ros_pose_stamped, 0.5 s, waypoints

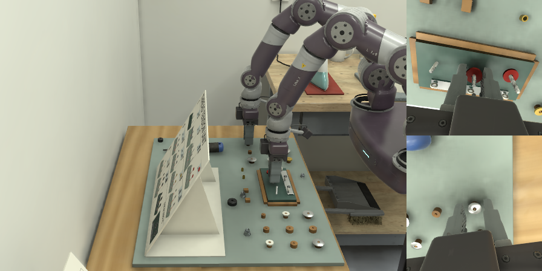R 438 -263 38, 0 0 -100, 1 -100 0, 28. L 388 6 52, 1 0 -100, 1 -100 0, 23. Base. Camera 604 1219 781, -1 -90 -44, -100 1 0
right_pose: {position: {x: 0.4381, y: -0.2628, z: 0.0380}, orientation: {x: -1.000, y: -0.005, z: 0.001, w: 0.000}}
right_gripper: {position: 0.0283}
left_pose: {position: {x: 0.3878, y: 0.0065, z: 0.0521}, orientation: {x: -1.000, y: -0.007, z: -0.004, w: 0.002}}
left_gripper: {position: 0.0233}
base: {forward: 0.0000, left: 0.0000, turn_left: 0.000}

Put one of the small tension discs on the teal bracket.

right_pose: {position: {x: 0.4378, y: -0.2630, z: 0.0332}, orientation: {x: -1.000, y: -0.005, z: 0.002, w: 0.001}}
right_gripper: {position: 0.0153}
left_pose: {position: {x: 0.3875, y: 0.0061, z: 0.0392}, orientation: {x: -1.000, y: -0.007, z: -0.006, w: -0.001}}
left_gripper: {position: 0.0383}
base: {forward: 0.0000, left: -0.0001, turn_left: 0.000}
